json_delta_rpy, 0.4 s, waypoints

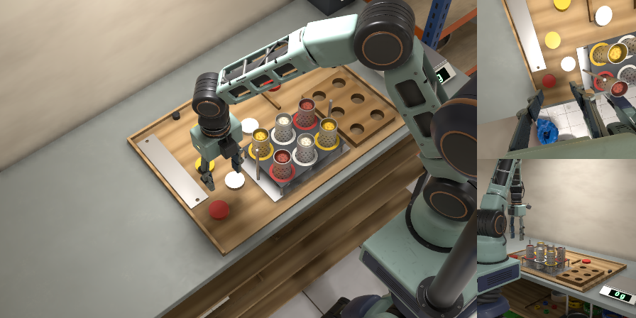R 435 275 152, -1 -1 -100, -1 -100 1, 65. Base. Camera -191 656 1286, 46 -32 -83, -62 -78 -5

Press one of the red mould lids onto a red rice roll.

{"arm": {"position": {"x": -3.7, "y": 28.4, "z": -90.4}, "rotation": {"roll": 0.4, "pitch": -0.1, "yaw": 0.0}}, "base": {"forward": -0.1, "left": 0.1, "turn_left": 0.0}}
